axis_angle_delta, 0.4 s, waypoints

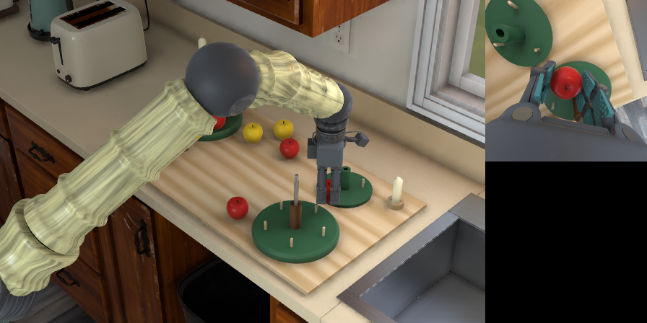R 783 -487 1013, 0 -1 -100, -89 -46 0, 48. Camera -479 -1105 2112, 67 45 -59, 55 -84 -2

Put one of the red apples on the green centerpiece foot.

position: -1.2 2.2 0.0; rotation: 0.18 0.00 0.98 2.8; gripper: 3.8
